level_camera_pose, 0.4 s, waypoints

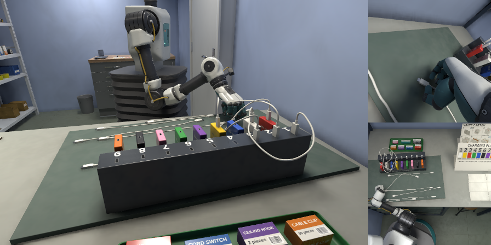R 185 326 792, 0 100 0, 66 0 -75, 7, tips 17 31 107, 18 63 108, 7 43 74, -10 40 66, -22 39 60. Base. Camera 347, -1 39 92, 100 2 0
R546581448500600500566500425007t500500500i500500500m500500500r500500500l500500500 B500500500

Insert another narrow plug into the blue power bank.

R546585448500600500567500425008i501500500m500500499
